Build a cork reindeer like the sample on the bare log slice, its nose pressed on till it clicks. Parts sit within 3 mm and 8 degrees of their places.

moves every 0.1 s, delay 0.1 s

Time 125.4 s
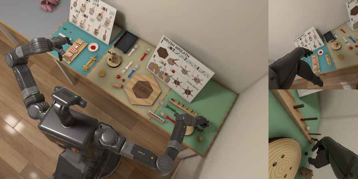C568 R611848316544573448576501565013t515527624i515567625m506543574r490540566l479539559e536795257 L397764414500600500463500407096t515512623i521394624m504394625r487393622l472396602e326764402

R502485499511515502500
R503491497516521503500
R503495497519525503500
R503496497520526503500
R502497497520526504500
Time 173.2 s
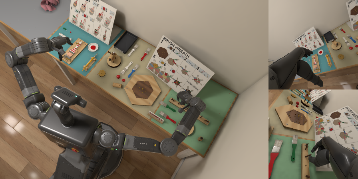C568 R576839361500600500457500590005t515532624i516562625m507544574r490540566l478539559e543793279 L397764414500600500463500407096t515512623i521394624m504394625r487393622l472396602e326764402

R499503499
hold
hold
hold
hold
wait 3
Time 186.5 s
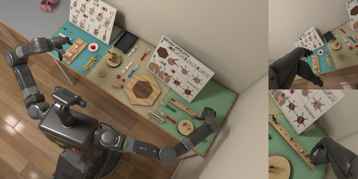C568 R612839335500600500533500594000t515538624i517555625m506544567r490541560l478540555e541794270 L397764414500600500463500407096t515512623i521394624m504394625r487393622l472396602e326764402

R491466493500493500500
R484468486500486500500
R474478477501478501500
R466488471501471501500
R462496467501467501500
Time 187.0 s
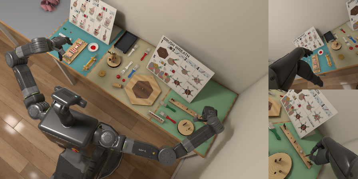C568 R606823331500600501516499599000t515538624i517555625m506544567r490541560l478540554e541793268 L397764414500600500463500407096t515512623i521394624m504394625r487393622l472396602e326764402

R462500467501467501500
R464509469501469501500e492505478
R469519474501474501500e493507480
R480525484501483501500
R490523493500492501500
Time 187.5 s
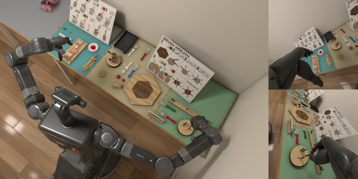C568 R588826315499600502464497593000t515538624i517555625m506544567r490541560l478540554e536795257 L397764414500600500463500407096t515512623i521394624m504394625r487393622l472396602e326765402

R496514497
R498505499500499500500
hold
hold
hold
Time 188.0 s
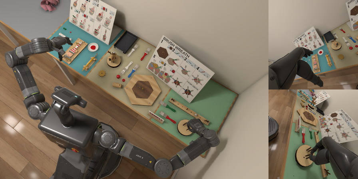C568 R586833314499600503457497590000t515538624i517555625m506544567r490541560l478540554e535795255 L397764414500600500463500407096t515512623i521394624m504394625r487393622l472396602e326764402

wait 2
R499503501499500499500
R498507501498500498500
R498508501497500497500
R499507501497500497500
R499504501
R499501500
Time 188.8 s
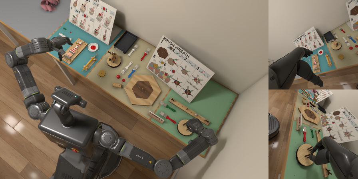C568 R586836314502600499457501590000t515538624i517555625m506544567r490541560l478540554e535795254 L397764414500600500463500407096t515512623i521394624m504394625r487393622l472396602e326764402

hold
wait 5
R499500500
R499501500
R499502500
R499502500t500505498i500497499
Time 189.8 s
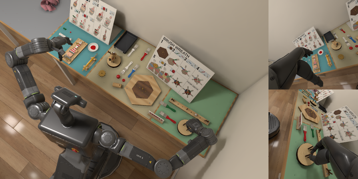C568 R586837314502600499457502590000t515538624i517555625m506544567r490541560l478540554e535795254 L397764414500600500463500407096t515512623i521394624m504394625r487393622l472396602e326764402

R499502500
R499501500
R499500500
hold
hold
